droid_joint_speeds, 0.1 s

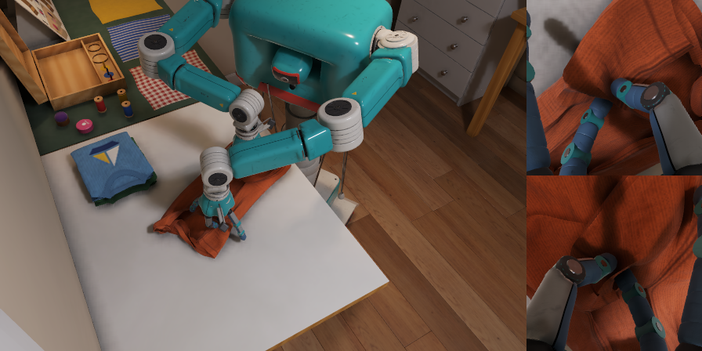R joints 90 20 -80 96 86 -84 64, 382 20 38, 1 -1 -100, 87 49 1, 2, tips 0 -7 123, 76 0 122, 0 8 124, -75 0 122. L joints 93 21 -89 52 -78 74 49, 583 58 34, 3 -6 -100, 100 2 3, 3, tips 0 6 124, 78 0 121, 0 -11 124, -76 0 122. Torso joints 369. Base. Camera 1077 497 982, -55 -34 -76, -53 85 0

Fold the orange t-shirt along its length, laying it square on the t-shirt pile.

[-0.06, 0.22, 0.00, 0.22, -0.02, 0.00, -0.01, 1.00, 0.000, 0.000, 0.000, 0.000, 0.000, 0.000, 0.000, 0.000, 0.000, 0.000, 0.000, 0.000, 0.02, -0.14, 0.01, -0.13, 0.00, 0.01, 0.01, 1.00, 0.000, 0.000, 0.000, 0.000, 0.000, 0.000, 0.000, 0.000, 0.000, 0.000, 0.000, 0.000, 0.000, 0.000, 0.000, 0.00]
